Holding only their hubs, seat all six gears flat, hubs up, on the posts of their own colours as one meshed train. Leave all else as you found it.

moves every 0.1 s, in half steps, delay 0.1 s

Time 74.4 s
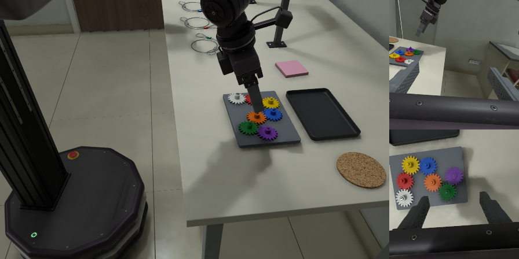C543 R533598386535593504510500401080e462509330 L478579491509507401402486490110e412511559

R485490498
R494496499
hold
hold
hold
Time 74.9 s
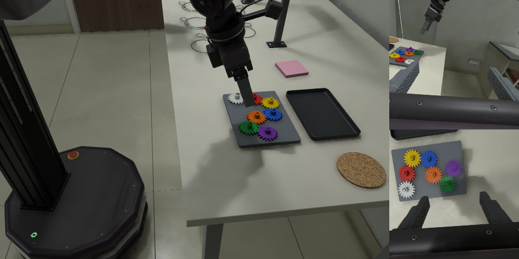C543 R529596385535594504510500401080e460508328 L478579491509507401402486490110e413511559

hold
hold
hold
hold
hold
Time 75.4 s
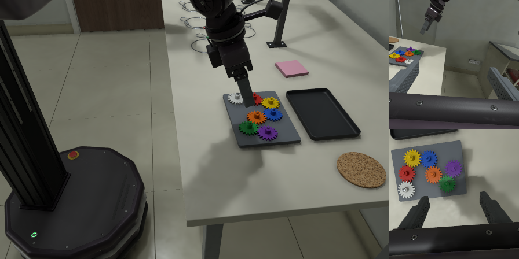C543 R529596385535594504510500401080e460508328 L478579491509507401402486490110e413511559

done
